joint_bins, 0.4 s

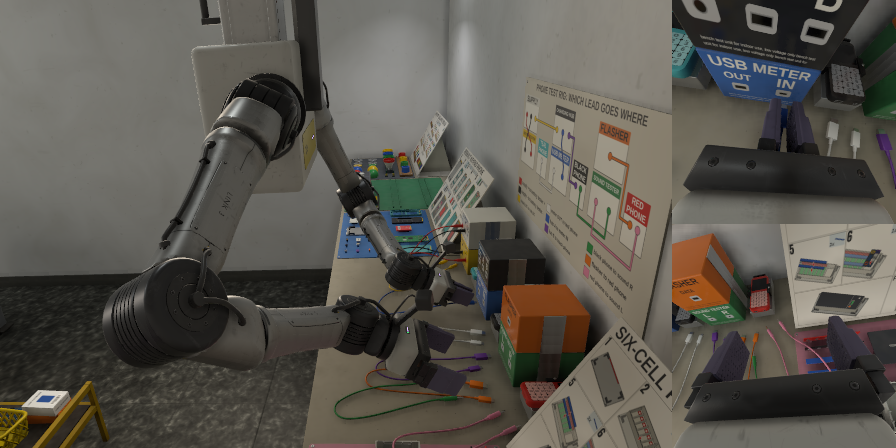R joints -27 68 -30 128 -45 -48 -78, 333 -360 178, 90 0 -44, 0 -100 0, 94. L joints 21 21 -77 91 -42 -67 -86, 445 49 55, 90 -1 -43, -1 -100 0, 11. Torso joints 527. Base. Camera 218 -995 681, -8 93 -37, 100 6 -6

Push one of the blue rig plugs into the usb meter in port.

128 128 128 128 128 128 128 255 132 127 130 123 131 132 128 1 128 128 128 128
